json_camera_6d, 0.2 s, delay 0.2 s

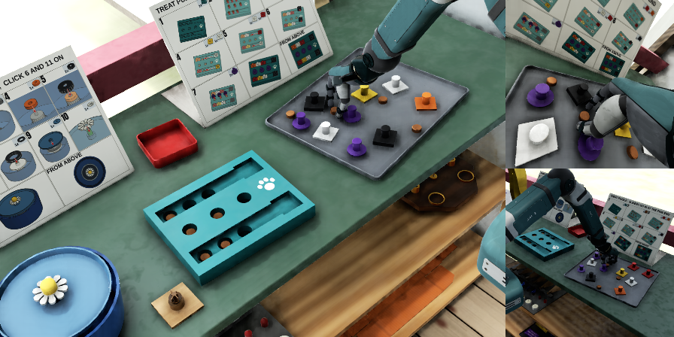R 192 -143 1509, -10 76 64, -29 -64 72, 17, tips 15 24 124, 15 70 125, 7 44 74. Camera 1785, -9 -72 -68
{"arm": {"position": [0.192, -0.143, 1.509], "rotation": [-0.952, 0.109, -0.286, -0.288, -0.636, 0.716], "gripper": 0.017, "thumb": [0.015, 0.024, 0.124], "index": [0.015, 0.070, 0.125], "middle": [0.007, 0.044, 0.074]}}

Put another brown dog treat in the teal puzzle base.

{"arm": {"position": [0.192, -0.143, 1.509], "rotation": [-0.952, 0.109, -0.286, -0.288, -0.637, 0.715], "gripper": 0.007, "thumb": [0.015, 0.031, 0.124], "index": [0.015, 0.060, 0.126], "middle": [0.007, 0.044, 0.074]}}
